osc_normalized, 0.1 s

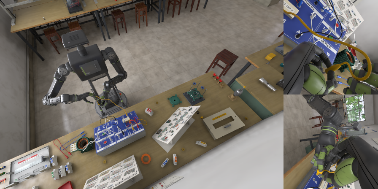R 363 -96 1009, 48 44 -76, -46 86 21, 25, tips 15 27 125, 21 67 126, 4 67 125, -13 67 121, -27 69 109. L 402 -75 964, 26 -95 -15, -93 -29 22, 0, tips 18 -36 105, 19 -56 108, 6 -45 63, -10 -43 56, -22 -41 51. Base. Camera 1064 92 2018, -47 19 -86, 44 89 -4

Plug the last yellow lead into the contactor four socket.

[0.000, 0.000, 0.000, 0.000, 0.000, 0.000, 0.48, 0.000, 0.000, 0.000, 0.000, 0.000, 0.000, 0.000, 0.000, 0.000, 0.000, 0.000, 0.000, 0.000, 0.000, 0.000, 0.000, 0.007, 0.000, 0.000, 0.000, 0.000, 1.00, 0.000, 0.000, 0.000, 0.000, 0.000, 0.000, 0.000, 0.000, 0.000, 0.000, 0.000, 0.000, 0.000, 0.000, 0.000, 0.000, 0.000, 0.000]
